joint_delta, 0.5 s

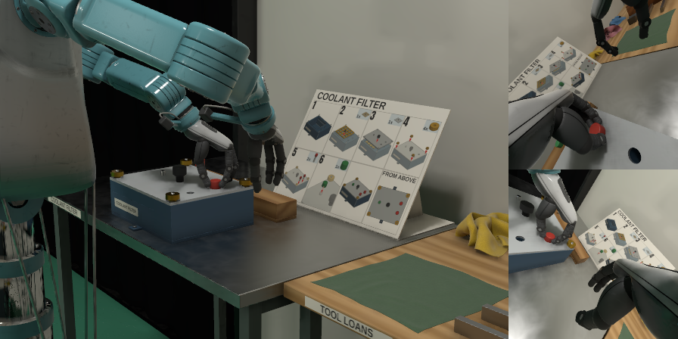R joints 42 72 -64 120 47 -44 32, 416 -284 147, 0 0 -100, 91 41 0, 49, tips 16 15 124, 23 79 125, 6 79 125. L joints 65 6 -96 89 28 -64 67, 429 -94 107, 0 0 -100, -86 50 0, 17, tips 15 -29 124, 24 -59 125, 6 -63 125. Torso joints 418. Base. Camera -445 -1349 511, 60 76 -24, 79 -62 0

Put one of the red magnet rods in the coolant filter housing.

R501499500498502500498499t501500500i500500500m500500500 L492496497486494510498483t502484495i498507498m500510496 B500500500
